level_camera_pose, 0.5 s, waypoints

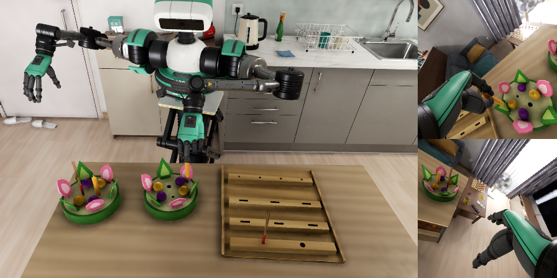R -593 537 988, 0 100 0, -26 0 -97, 96, tips 15 -12 123, 21 106 124, 4 106 125, -13 107 122, -28 104 102. L -52 590 700, 0 100 -1, 8 1 100, 4, tips 15 -37 124, 24 -53 126, 7 -60 125, -10 -43 56, -22 -42 51. Base. Camera 1630, 2 60 80, 100 -3 0
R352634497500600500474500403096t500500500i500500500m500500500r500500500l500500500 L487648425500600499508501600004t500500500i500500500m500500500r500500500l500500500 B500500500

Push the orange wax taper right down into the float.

L471666434500600499516501599000t499494498i500501499m500506498r500500501l501501501
